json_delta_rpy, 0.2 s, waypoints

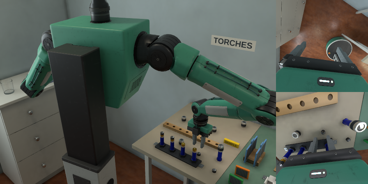R 295 -347 850, 0 0 -100, -25 -97 0, 32. L 453 478 993, 0 0 -100, 0 -100 0, 110. Base. Camera -763 -580 1661, 79 42 -44, 45 -89 -4

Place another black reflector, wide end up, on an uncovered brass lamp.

{"right": {"position": {"x": 1.3, "y": -6.1, "z": -28.7}, "rotation": {"roll": 0.0, "pitch": -0.3, "yaw": 0.0}}, "left": {"position": {"x": 0.0, "y": 0.1, "z": 0.0}, "rotation": {"roll": 0.0, "pitch": 0.1, "yaw": 0.0}}, "base": {"forward": -0.1, "left": 0.0, "turn_left": 0.0}}
